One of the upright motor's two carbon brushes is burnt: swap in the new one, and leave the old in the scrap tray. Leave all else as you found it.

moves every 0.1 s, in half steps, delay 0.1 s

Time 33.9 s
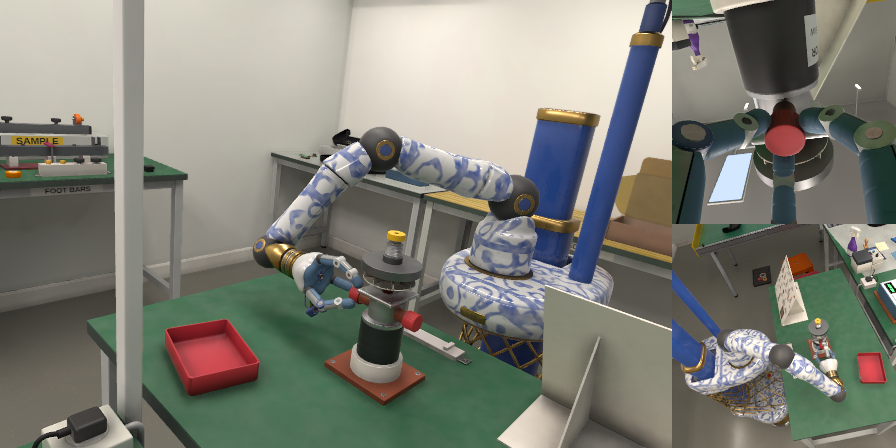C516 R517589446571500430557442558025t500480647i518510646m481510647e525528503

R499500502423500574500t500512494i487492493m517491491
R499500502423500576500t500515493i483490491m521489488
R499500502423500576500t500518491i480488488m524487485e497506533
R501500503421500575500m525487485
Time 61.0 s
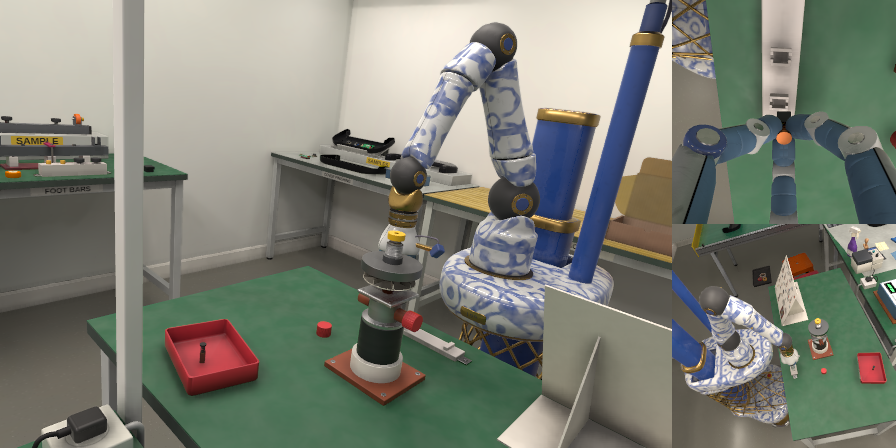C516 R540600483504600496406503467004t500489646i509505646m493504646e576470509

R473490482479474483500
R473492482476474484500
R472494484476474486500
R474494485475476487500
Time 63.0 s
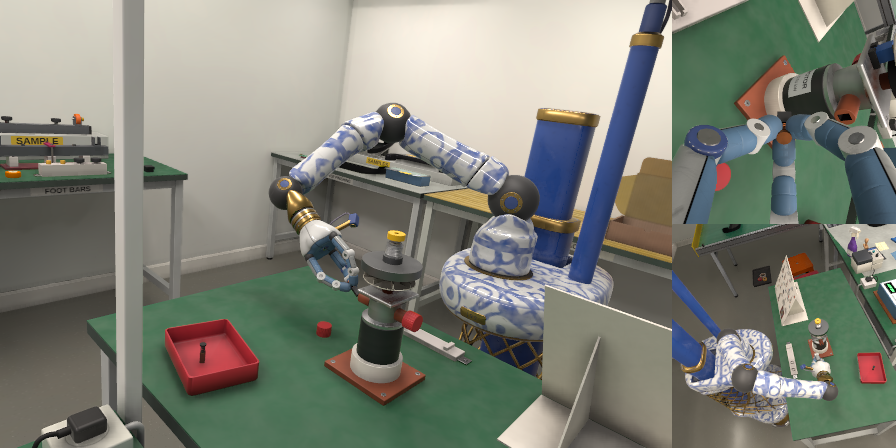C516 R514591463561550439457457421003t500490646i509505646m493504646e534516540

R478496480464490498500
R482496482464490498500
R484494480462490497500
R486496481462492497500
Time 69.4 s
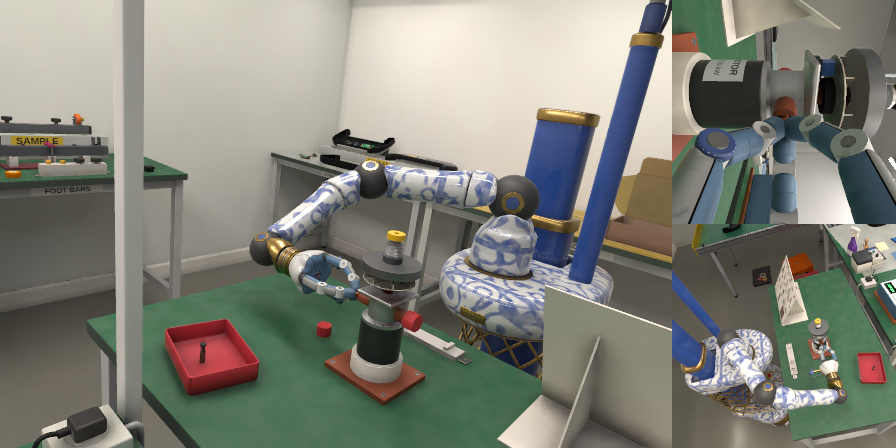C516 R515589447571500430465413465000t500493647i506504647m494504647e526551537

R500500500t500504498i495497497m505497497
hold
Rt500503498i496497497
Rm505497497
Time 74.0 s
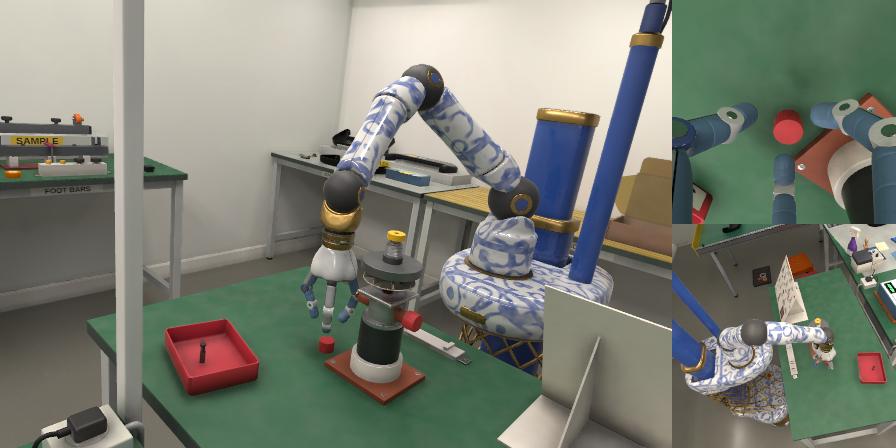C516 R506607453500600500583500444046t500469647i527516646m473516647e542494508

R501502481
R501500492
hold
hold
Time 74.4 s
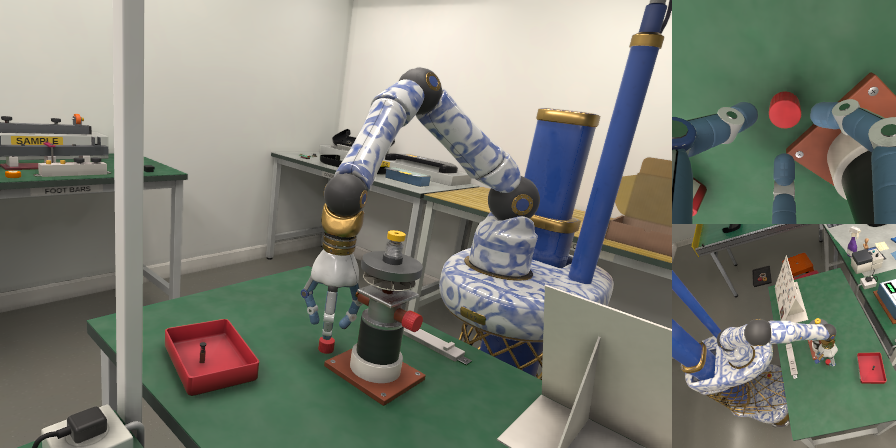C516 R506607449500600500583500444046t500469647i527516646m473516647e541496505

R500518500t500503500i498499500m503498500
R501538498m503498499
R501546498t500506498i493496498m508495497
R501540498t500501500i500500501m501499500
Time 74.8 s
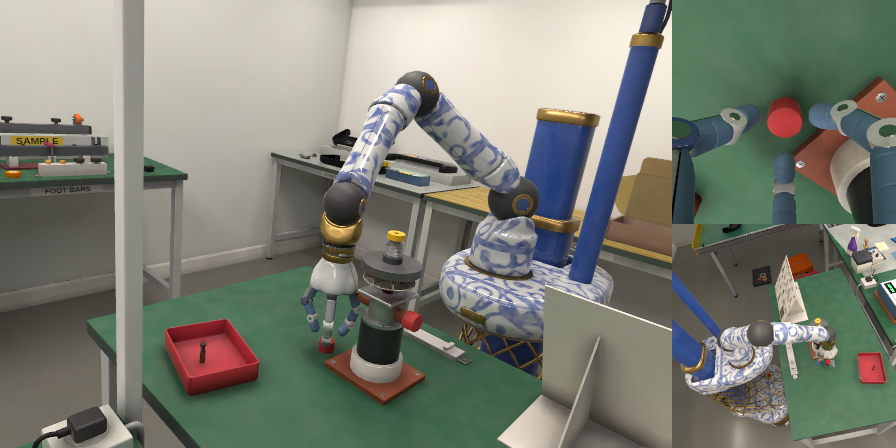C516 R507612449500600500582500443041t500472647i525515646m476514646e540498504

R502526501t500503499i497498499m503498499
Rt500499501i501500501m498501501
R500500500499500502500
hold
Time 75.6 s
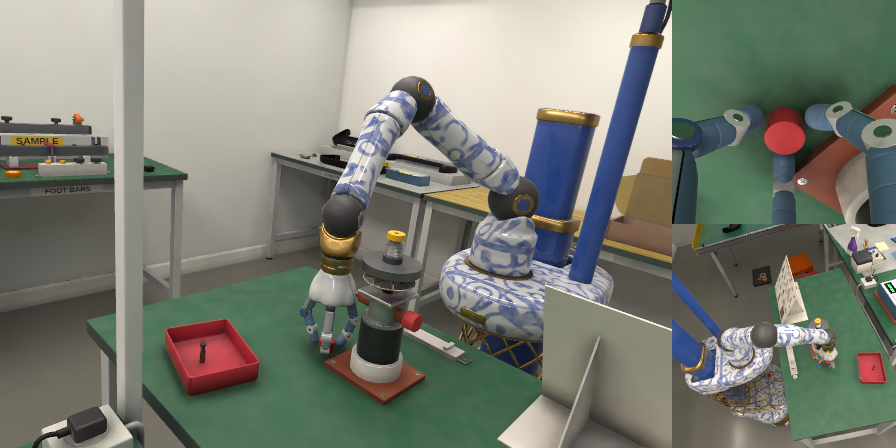C516 R507617449500600500582500443036t500475647i523513647m478513646e538501503

Rt500505500i495497500m504498500
Rm504498500
Rt500505498i494496497m506497498
Rt500512494i485491491m514492492
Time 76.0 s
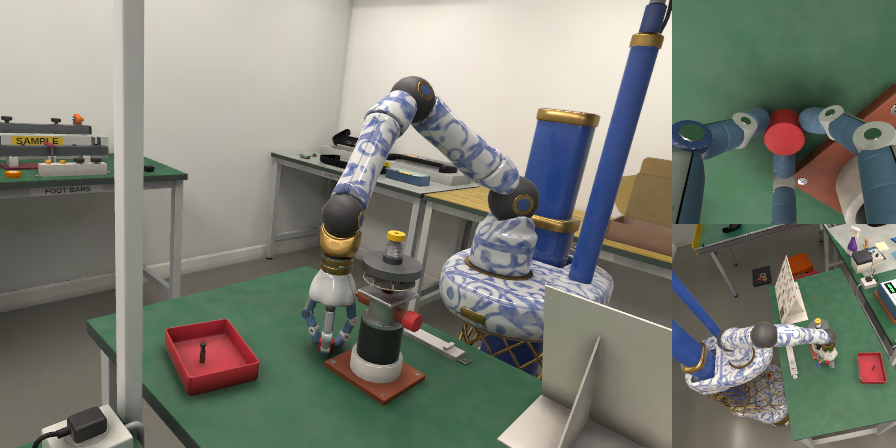C516 R507617449500600500582500443026t500479647i518511647m482511647e538501503

Rt500517491i479487487m520488488
Rt500515493i481489489m518489490
Rt500513493i483490490m516491491
Rt500514493i482489489m517490490
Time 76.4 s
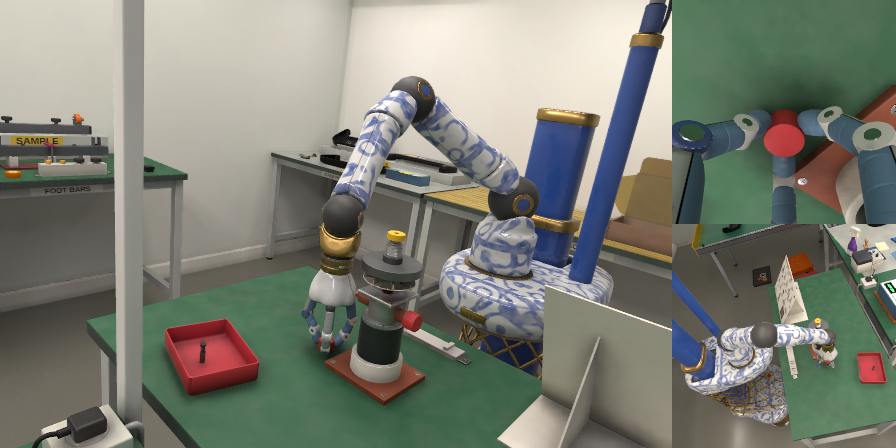C516 R506617449500600500582500443023t500481646i517510646m483510645e538501503

Rm518490490
hold
R502496501i482488490
R502478501
R500460500499500497500
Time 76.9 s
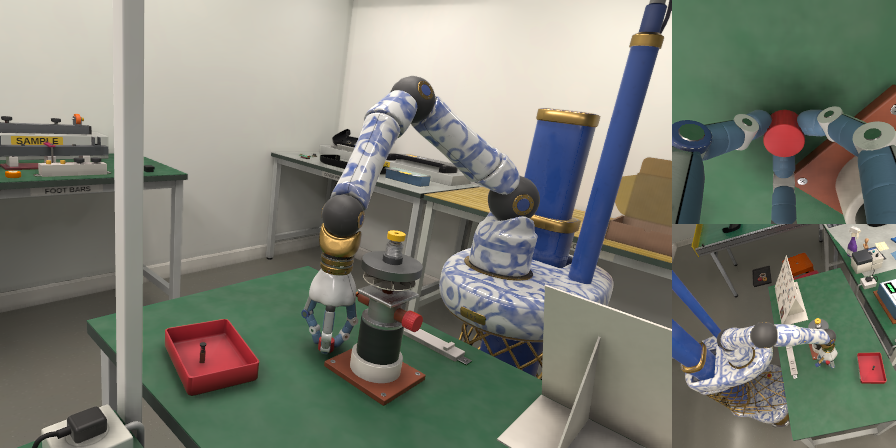C516 R507616449500600500582500443023t500481646i517510646m483510645e538501503

R501450503489500489500t500517492i479487487m521488488
R502454505480500481500t500519490i476485484m523487485
R499468508476500475500t500521489i474484482m526485483
R498478506474500474500
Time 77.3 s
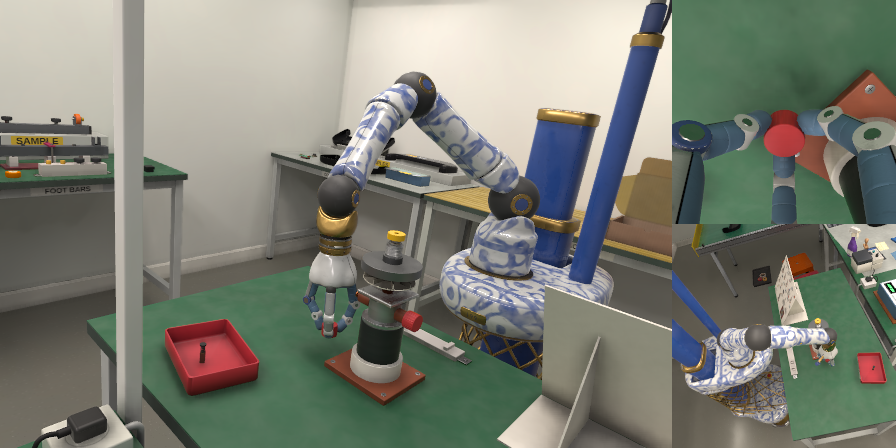C516 R507608449507599493582490444023t500481646i517510646m483510645e539498510

R498484506472500473500
R499486508473500471500
R499486508473500471500t500519490i477486485m523487486
R500486506475500472500t500521489i474484483m525486484
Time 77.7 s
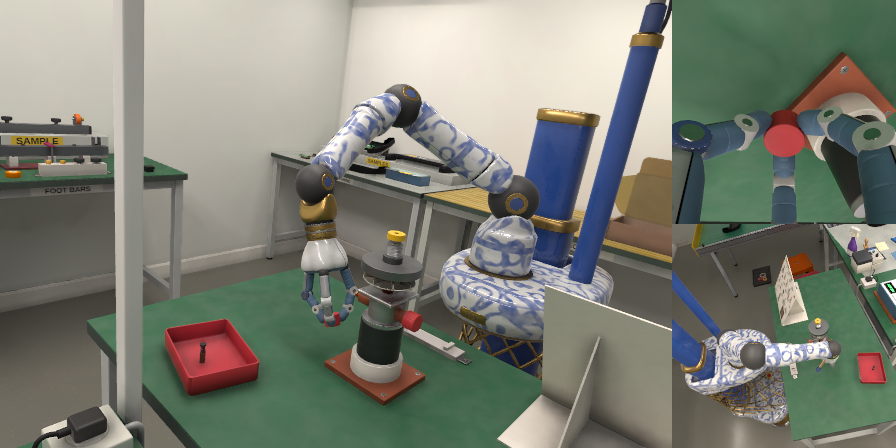C516 R507603450526593474577464448022t500481646i517510645m483510645e534506523

R500486504475500472500m525485483
R498488506472500473500t500519490i477485485m523487486
R498488506472500473500t500521488i474484482m525486483
R500486506473500471500
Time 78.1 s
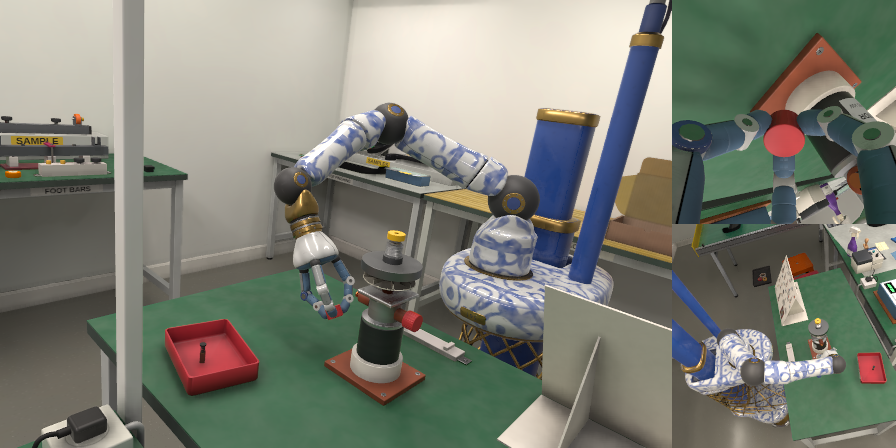C516 R507600451543580457568440457022t500481646i517510646m483510645e531517532

R500486504473500471500t500519490i477486485m523487485
R500486504474500474500t500517491i478486486m521488487
R500488504474500474500t500515493i481488489m519489489
R500488504473500471500t500514493i482488489m518490490
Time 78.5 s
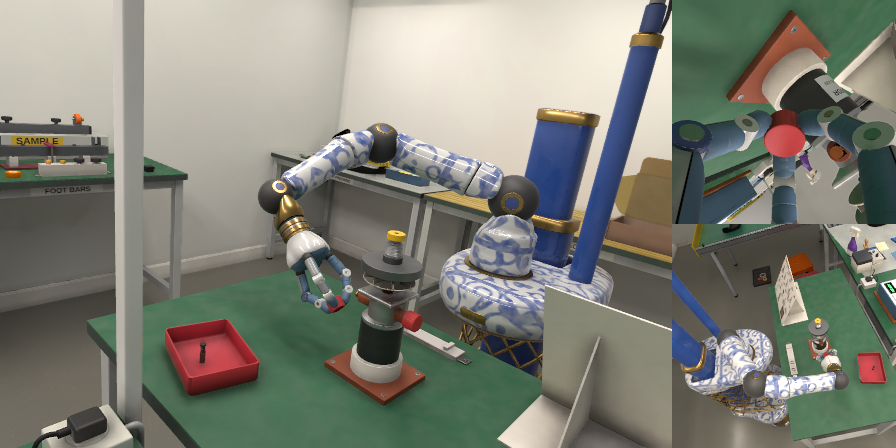C516 R507596451557560443554421471022t500481645i517510646m483510645e528530538

R500488504473500471500t500516493i480488489m519489489
R500488504475500472500t500518491i478486486m522487487
R502488505474498474500t500517492i479487488m520488488
R500488504472498473500t500516492i480488488m519489489
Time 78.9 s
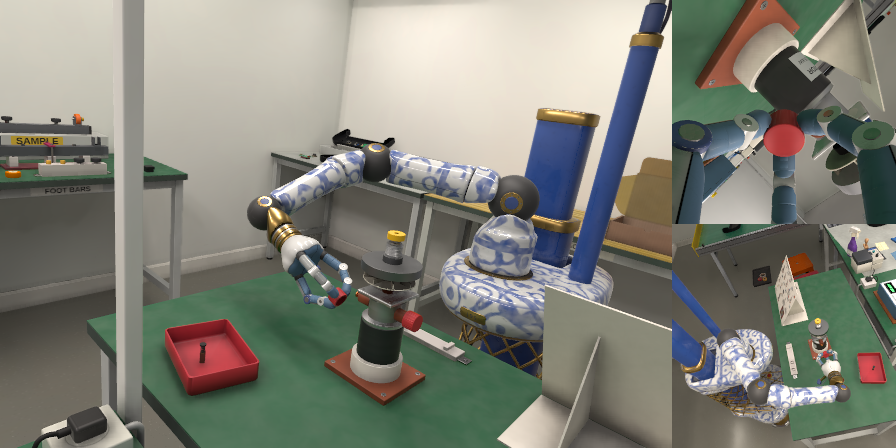C516 R508593452566536434537408488023t500481646i517510646m483510645e527542540

R500488504473500471500t500518491i478487486m521488487
R503488503476500475500t500516492i480488488m519489489
R501490503481500479500t500515493i482489489m518490490
R502494501486500486500
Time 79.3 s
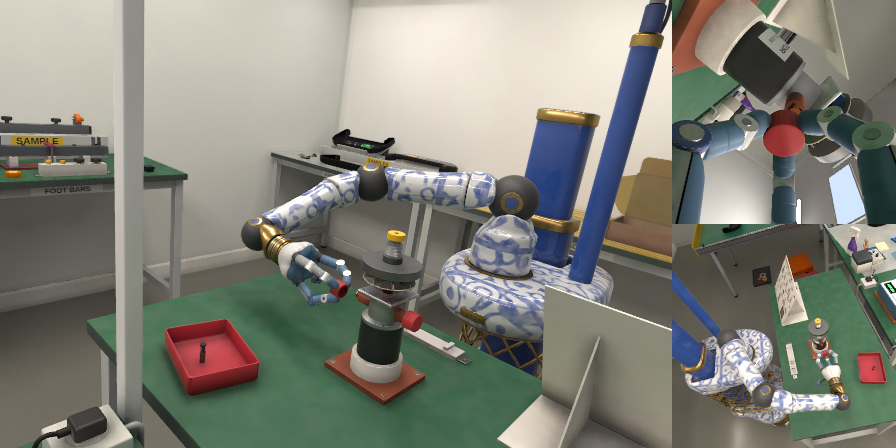C516 R508590453571509430519402506023t500481646i517510646m483510645e527554539

R500498500492500492500
hold
hold
R516500487e503504508
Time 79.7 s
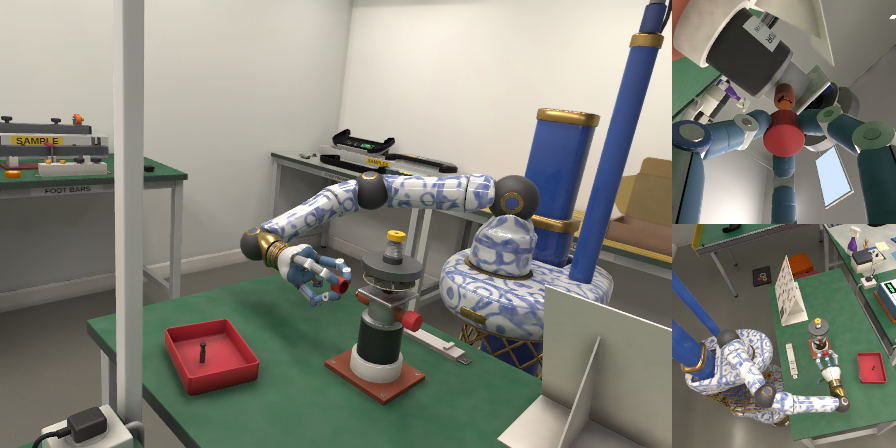C516 R508589453571500430512402513023t500481646i517510646m483510645e527559539

R528500475
R533500468
R529500471
R521500481
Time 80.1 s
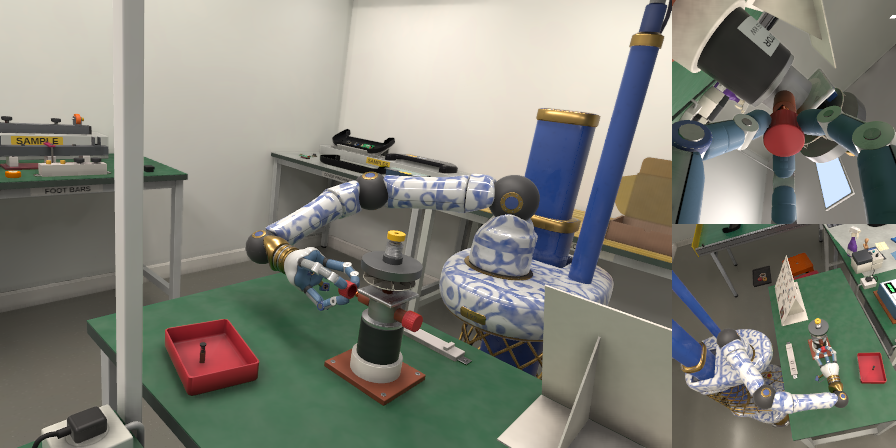C516 R513589449571500430512402513023t500481646i517510646m483510645e527559540

R514500488
R508500492
R508500492
R504498495504500495500i482489490
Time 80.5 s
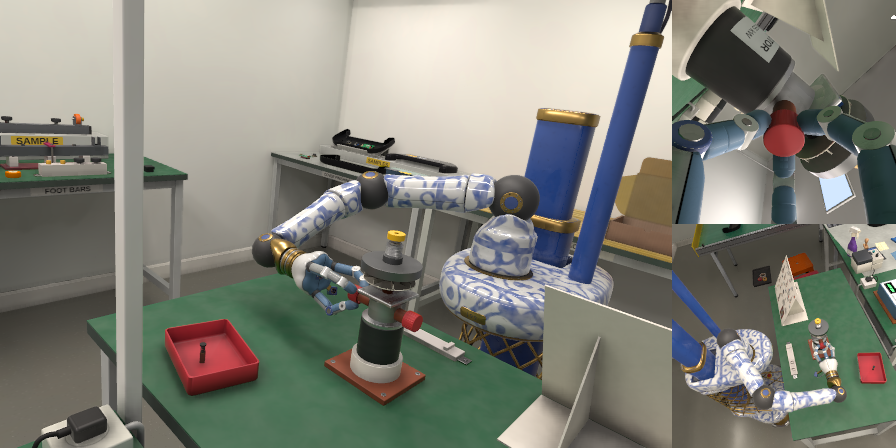C516 R516589446571500430512402513023t500481646i517510646m483510645e527559540

R501500498510500491500
R501500498518500484500m517490490
R503500499525500476500t500517491i479487487m520488488
R501500498536500465500t500519490i476485485m522486486
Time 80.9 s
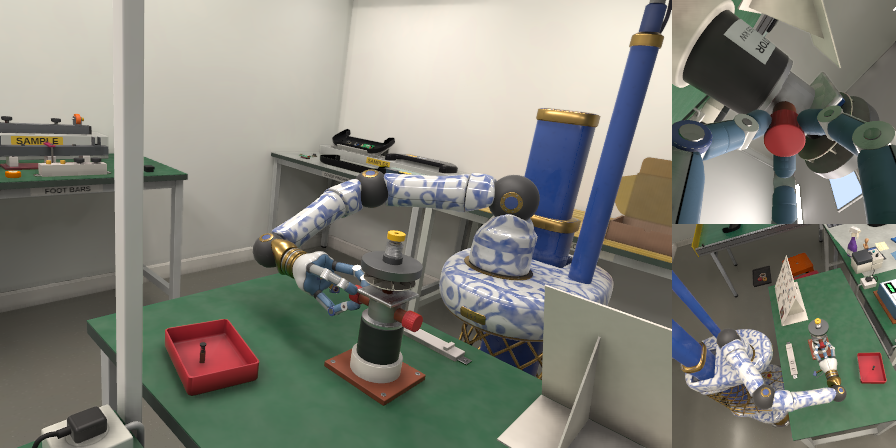C516 R517589445571500430506400506023t500481646i517510646m483510645e527557540

R501500498544500456500t500521488i474484482m525485483
R501500498557500446500
R503500499565500438500t500521489
R500498500569500433500
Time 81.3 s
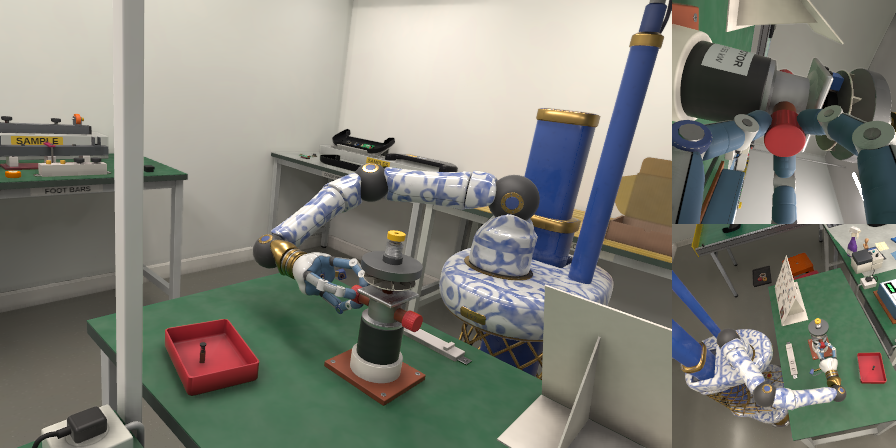C516 R517589445571500430475406475022t500481645i517510646m484510645e526552538

R500498500569500433500
R501500498568500435500
R501500498569500433500
R500500500569500433500
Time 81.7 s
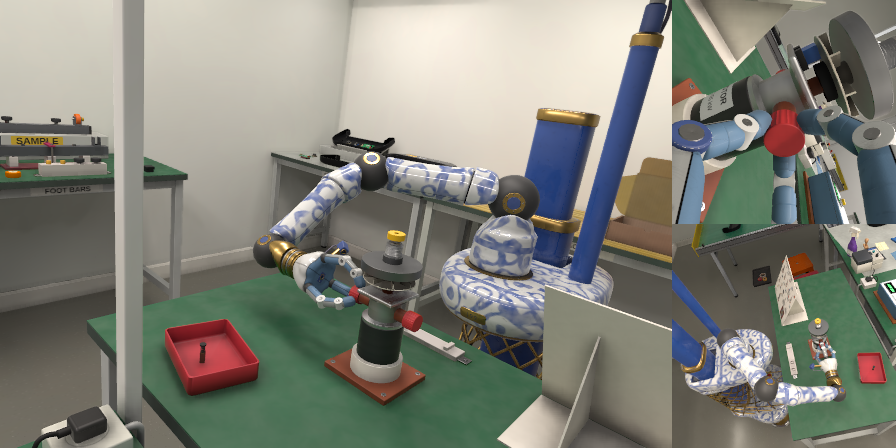C516 R517589445571500430439451438022t500481645i517510646m484510645e525545533

R500498500568500435500e498476480
R500498500568500435500
R501500498568500435500
R500500500557500446500
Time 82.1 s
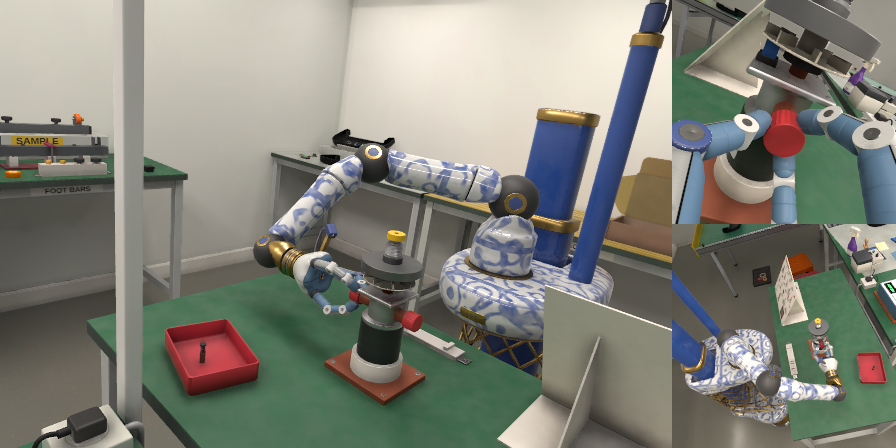C516 R517589445571500430431519430022t500481645i517510645m483510645e524539528

R500500500544500458500
R497500503525500476500
R493500506
Rt500519490i476486485m522486486
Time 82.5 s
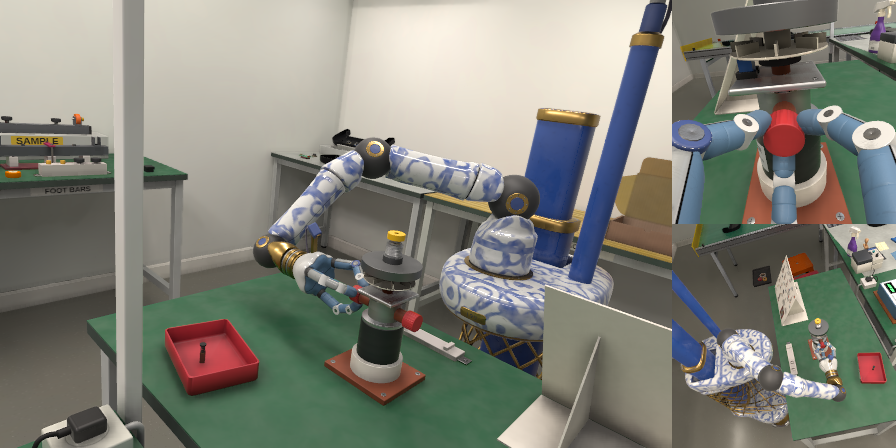C516 R517589445571500430444560443022t500481646i517510645m483510645e524536524

Rt500521489i474485483m524485484
hold
Rm525485483
R500500500500500500500
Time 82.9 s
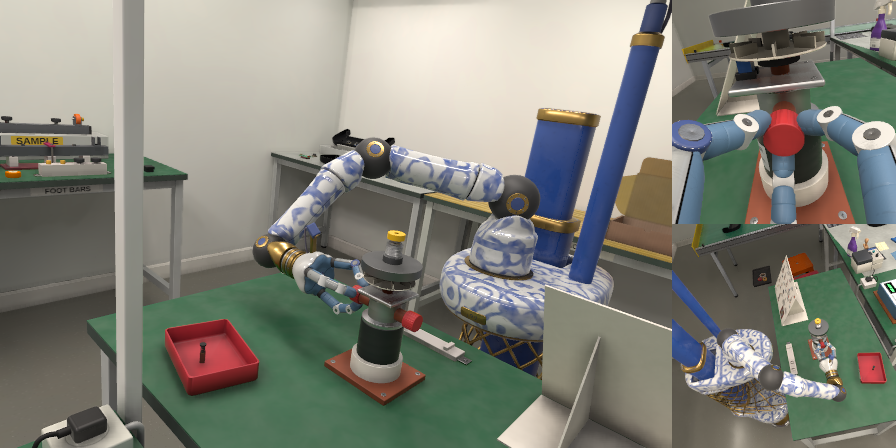C516 R517589445571500430445561443022t500481646i516510645m483509645e524536524

hold
hold
hold
R500500500500500500500
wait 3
Ri476485484m524486484
R497500501t500510496i488492494m512493494
R496500505499500502500t500499500i499500500m500500501
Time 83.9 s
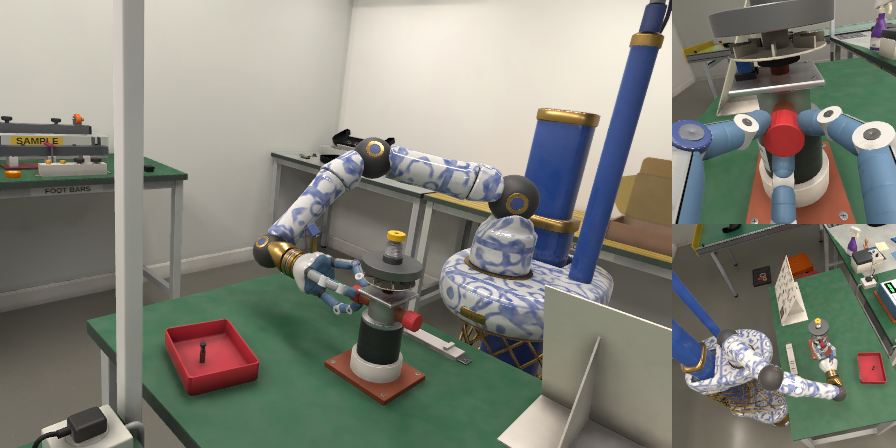C516 R517589445571500430445561444023t500481646i517510645m483509645e524536524

R495500507i501500500m499500500
Rt500499499i501501499m499501499
Rt500499499i501501499m499501499
Rt500497499i502501499m498501499
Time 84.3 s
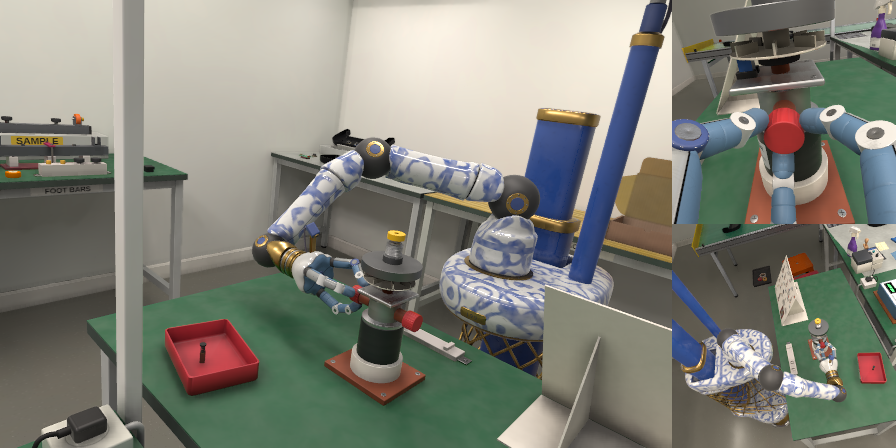C516 R516589446571500430444561443028t500478646i519511646m481510646e524536524

Rt500494500i505503500m495503500
Rt500494501i505503501m495503501
Ri504502501m496503501
Rt500498501
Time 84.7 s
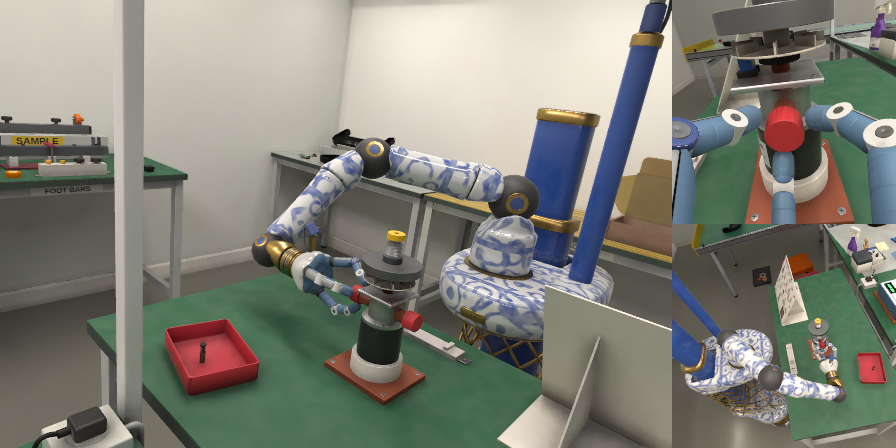C516 R516589446571500430444561443039t500472646i523514646m476513646e524536524

hold
R504500500i501500500
R507502505
R506506511
R504512512
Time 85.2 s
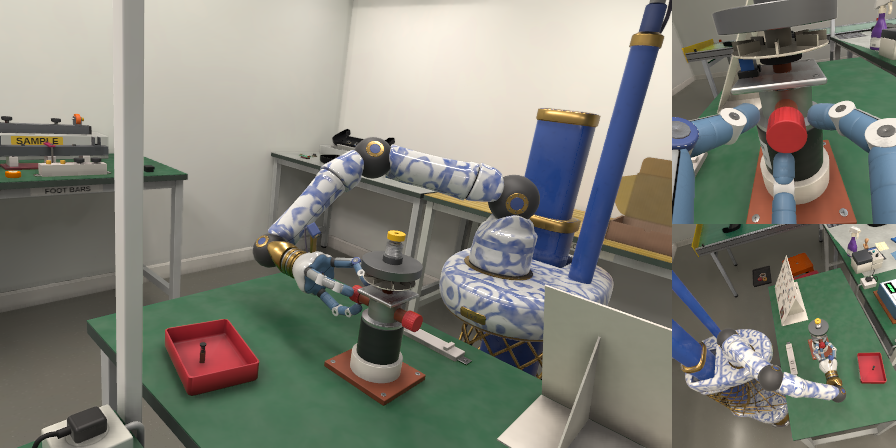C516 R517589446571500430444561443042t500471647i525514646m475514646e524536525

R503516508
R503520508
R507524509
R514520514i495498499
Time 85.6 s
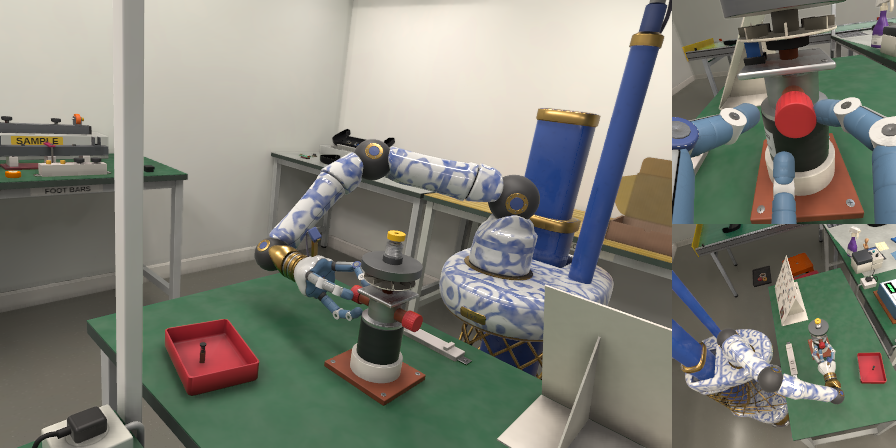C516 R518592448571500430444561443045t500471647i530517647m475514646e524538525

R518514518i494496499
R521504522i494493498
R521494522i495492498
R520482519i497493498
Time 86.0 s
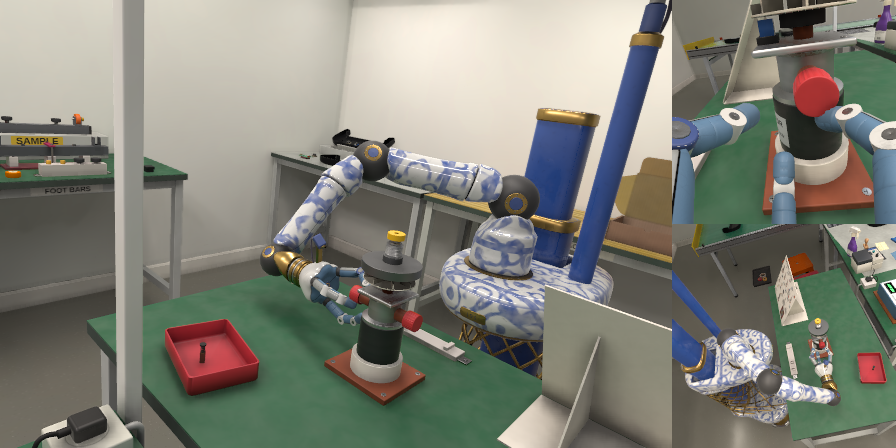C516 R521596452571500430444561444044t500471647i524520647m475514646e524538528

R514472512i502492500
R506470500i505496501
R497470492i508497502
R489476485i509500503
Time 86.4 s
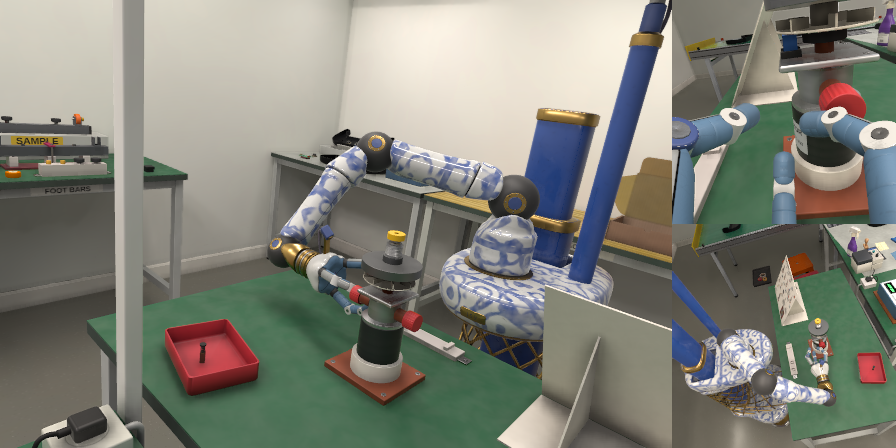C516 R523591455571500430444561444036t500471647i517511644m475514646e526533531

R485482479i509502503
R483494478i508504503
R482504480i507504502
R484510482
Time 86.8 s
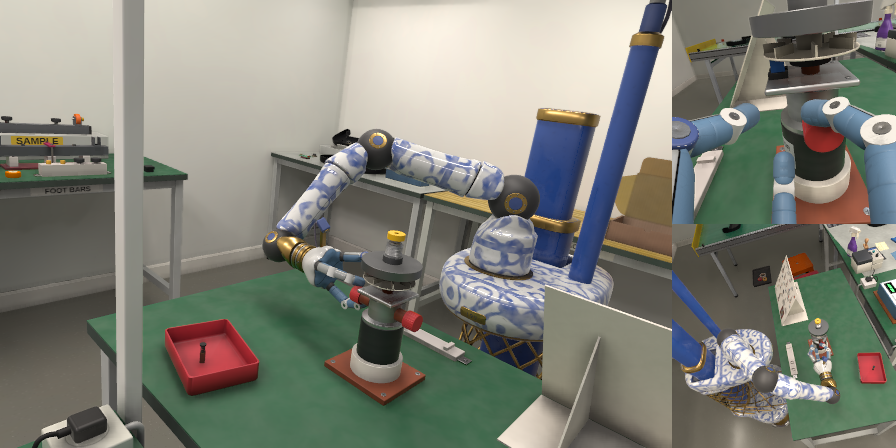C516 R521587451572500430444561443041t500471647i526508646m475514646e525532528

R488512486i501507501
R494510493
Ri499504500
Ri497503500
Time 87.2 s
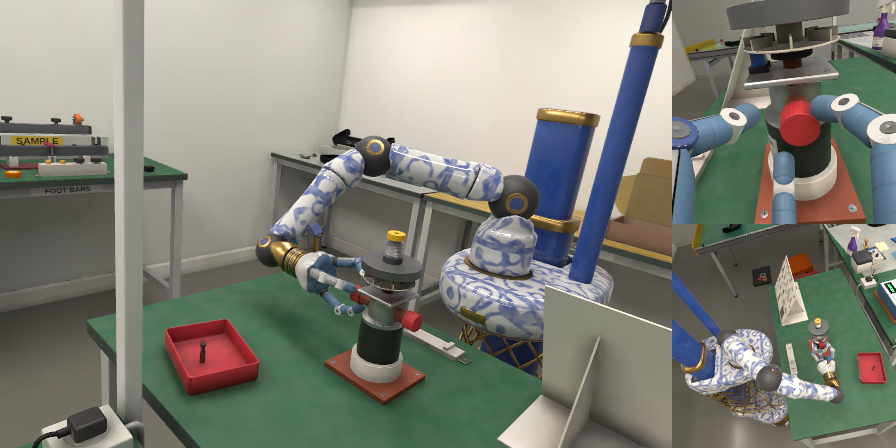C516 R518590448572500430444561443045t500471647i531514648m475514646e524535526

Ri496503499
Ri495502499
Ri495501499
Ri495500499
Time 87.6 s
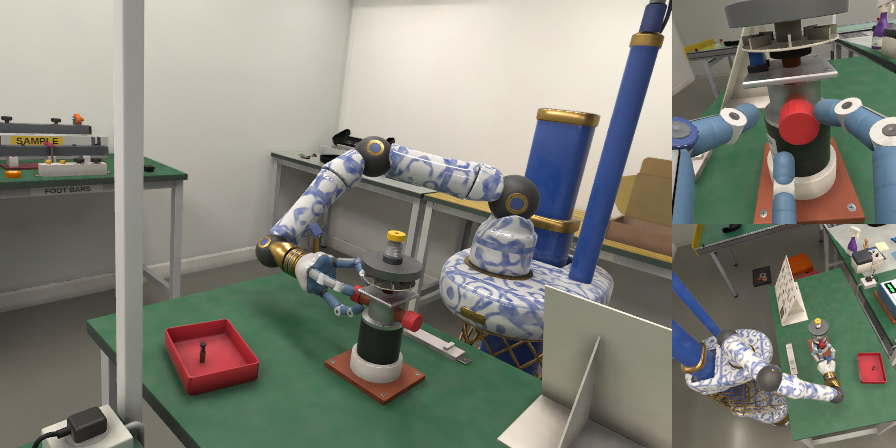C516 R518590448571500430444561443045t500471647i529517647m475514646e524535526

Ri494499499
Ri494498499
R500504500i494497498
R500512500i493496498
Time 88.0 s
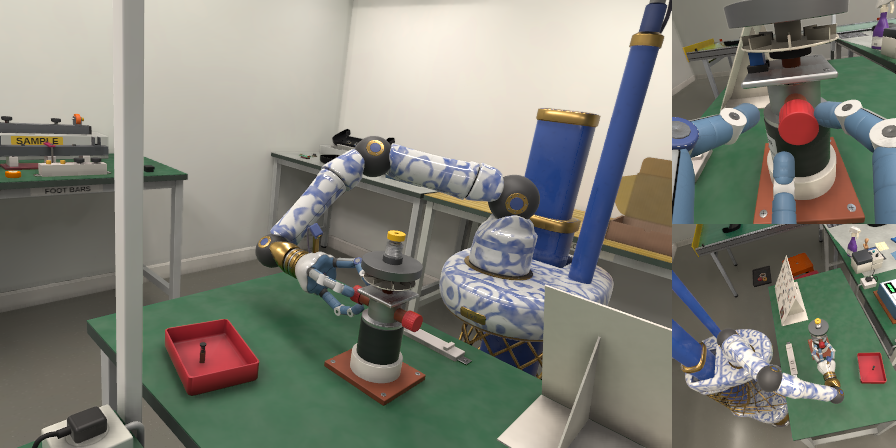C516 R518590448571500430444561443045t500471647i528518647m475514646e524535526

R502518501
R505522504i492495498
R509520510
R515516515i493493497
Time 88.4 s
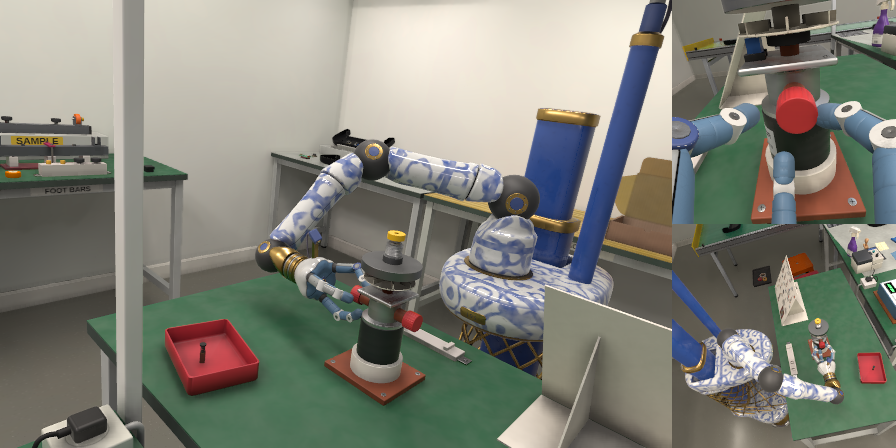C516 R518593448571500430444561443044t500471647i526519647m475514646e524538525

R518510518
R519502521
R519492521i500494499
R517482516i503495500
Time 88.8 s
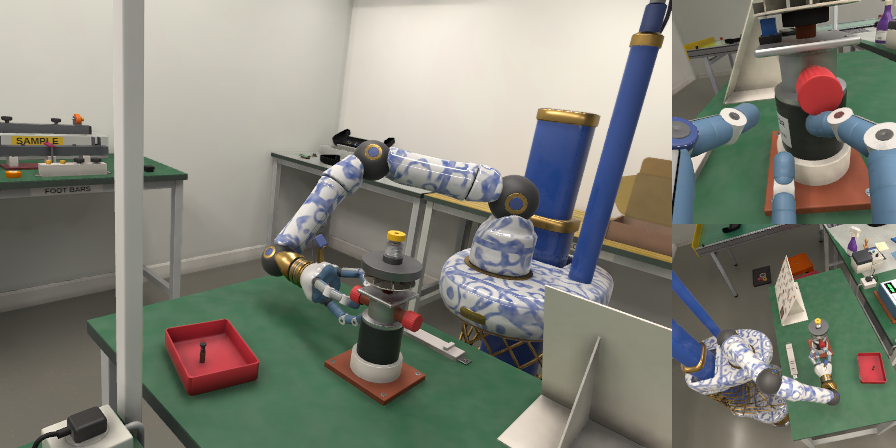C516 R521596452571500430444561444039t500471647i519516644m475514646e524538528

R511476509i505496501
R504470502i507498502
R499472493i508500503
R492476488i508502503
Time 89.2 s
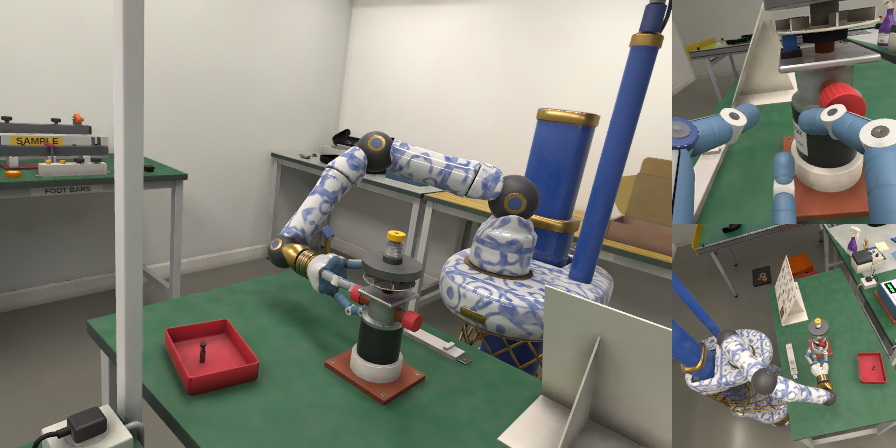C516 R524591454571500430444561444037t500471647i519510644m475514646e526532531

R486484481500500500500i508505503
R482492480i507505502
R484492482i506505502
R486488486
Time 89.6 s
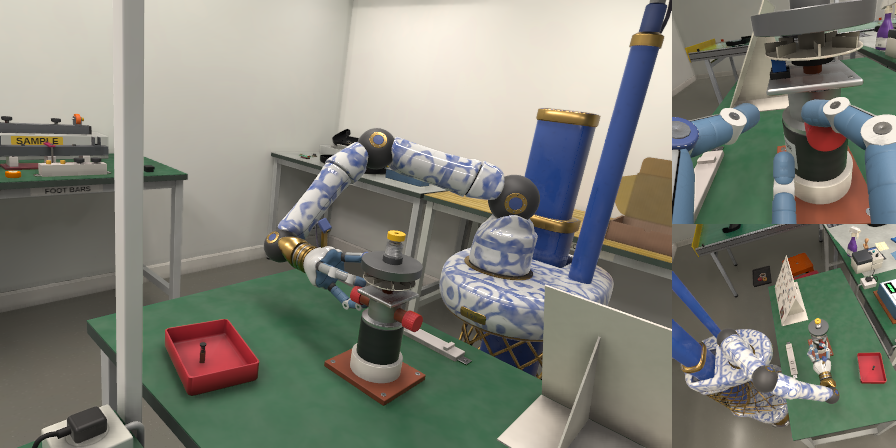C516 R521587451571500430444561443040t500471647i525509646m475514646e525531529

R487496479i501505501
R484512470i497502499
R487518473i496501499
R495510487
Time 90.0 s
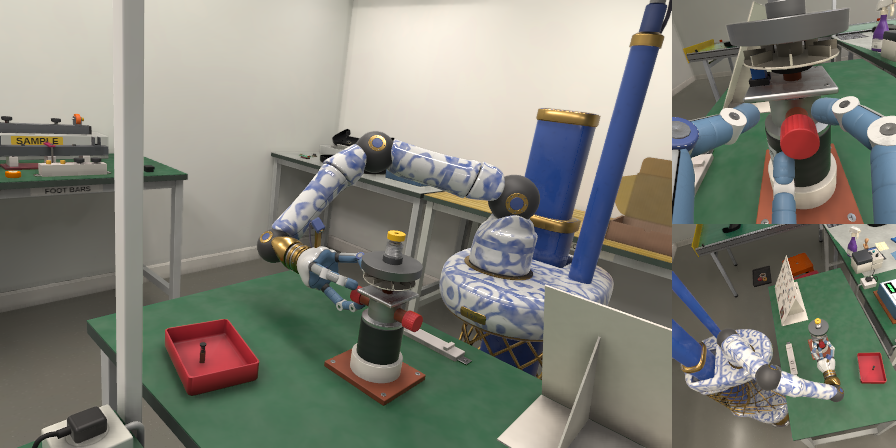C516 R518587447571500430444561443044t500471647i529515648m475514646e524534525

hold
hold
Rt500503500i497498500m502499501
Rt500505500i495497500m503498501
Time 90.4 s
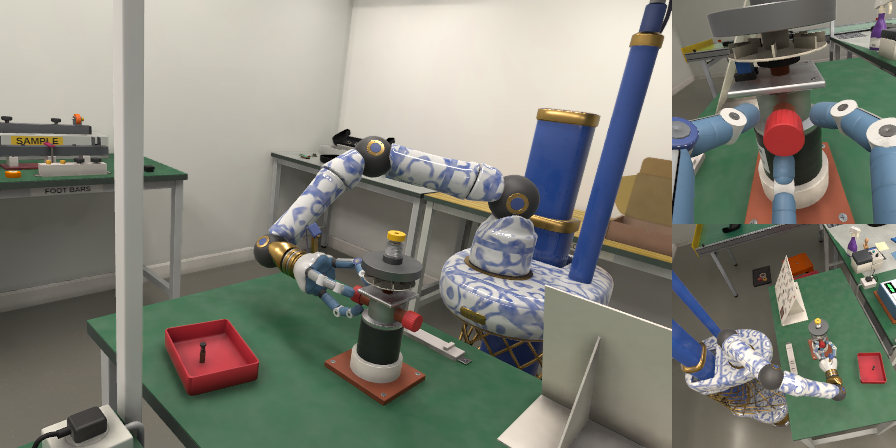C516 R517589445571500430444561444043t500471647i526515647m475514646e524535523

R500500500501500498500t500505500i495497500m504498500
Rt500505500i495497500m505497500
Rt500505500i495497500m505497500
R499498502503500499500t500505500i495497500m505497500
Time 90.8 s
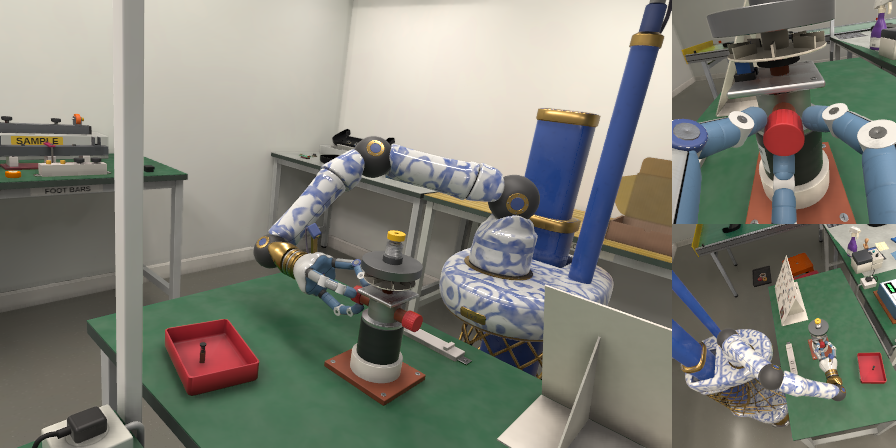C516 R517589445571500430445561444030t500477647i520512647m480512647e524535523

Rt500501500i495497500m505497500
R500500500503500497500t500505498i493496497m507496497
R500500500508500490500t500514493i483490489m518489489
R500498500518500484500t500522488i473485481m527484481
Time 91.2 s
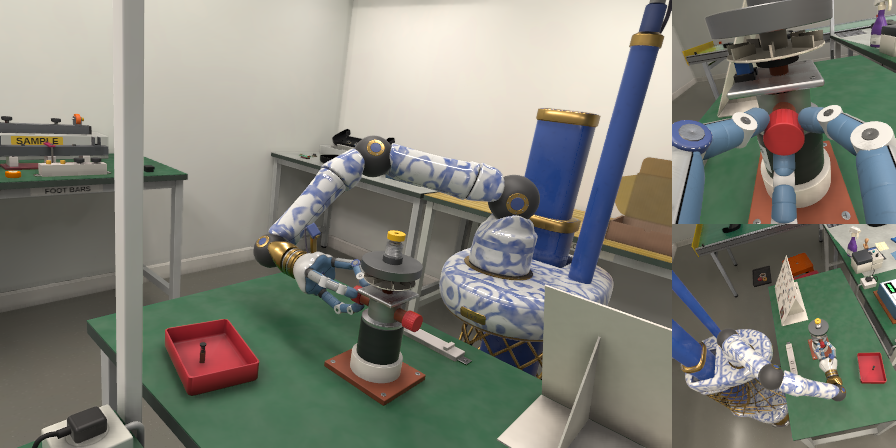C516 R517589445571500430446564445025t500479647i518510647m482510647e524535523

R500498500528500475500t500523487i471484480m528483480
R499498502533500468500i472485481
R497498501536500465500
R497498501536500465500t500521489
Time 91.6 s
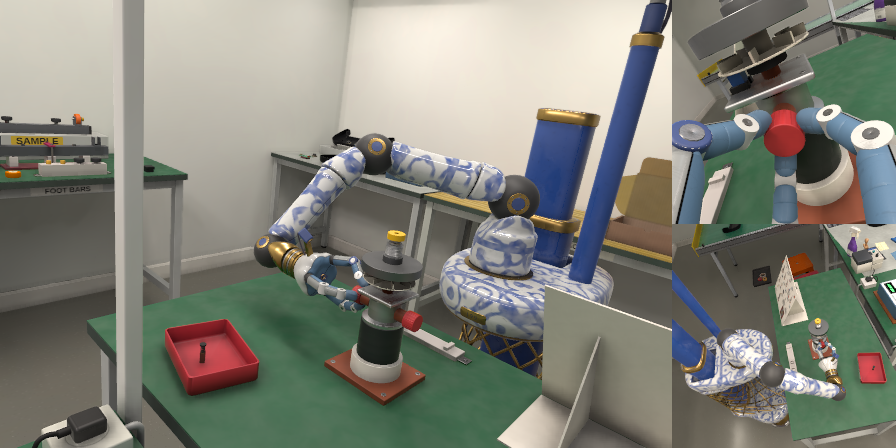C516 R517589445571500430461583460023t500481646i518509646m484511646e524534521

R497498501537500463500
R497498501536502465500
R497498501536502465500i470488481m524480481
R496498500536500465500
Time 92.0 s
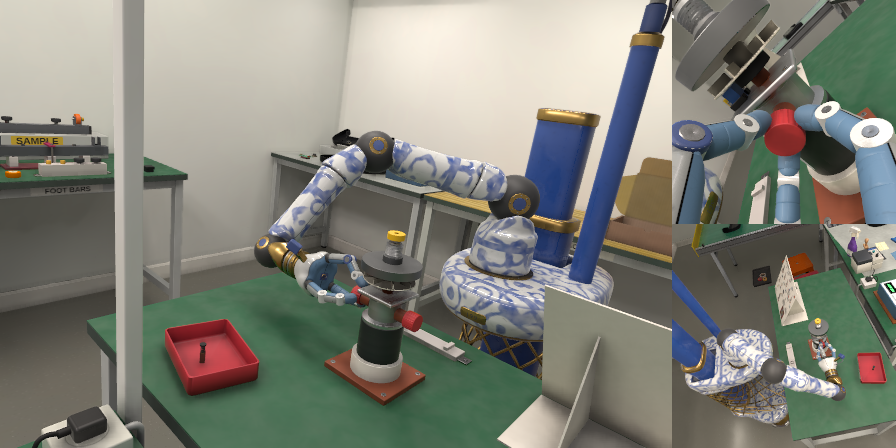C516 R518589445571500430484597484023t500481645i520506646m487514646e524532518

R498500499488500512500i467492481m520476482
Ri466495481m518474483
hold
hold
